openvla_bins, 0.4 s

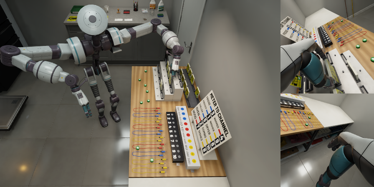R -424 119 1379, -1 68 73, 50 64 -58, 119, tips 21 -14 152, 30 130 154, 6 130 155. L 308 -178 1727, -14 69 71, -2 -72 69, 45, tips 21 -13 153, 21 -102 154, 9 -56 78. Base. Camera 2194, 1 -68 -73

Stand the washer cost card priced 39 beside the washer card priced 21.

128 128 128 128 128 128 255 128 128 128 128 128 128 128 128 128 128 129 129 128 128 128 97 127 145 130 126 111 130 128 128 128 128 128 128
